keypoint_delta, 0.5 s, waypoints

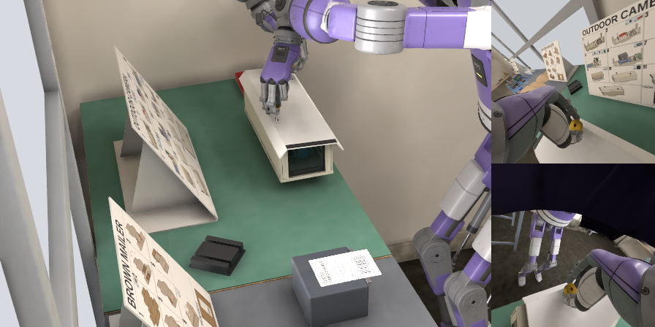R 60 816 1744, 0 100 0, 82 0 -57, 18, tips 15 30 124, 24 63 125, 6 62 125, -10 43 56. L 14 815 1537, 0 100 0, 38 0 93, 17, tips 15 -30 124, 24 -62 126, 6 -61 125, -10 -43 56. Base. Camera 959, -3 53 85, 100 6 0

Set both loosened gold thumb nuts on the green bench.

R500496500512500492488500508t501513496i498493498m500495498r500500500 L500496500495500487505500513t503485495i498509497m500504499r500501500 B500500500
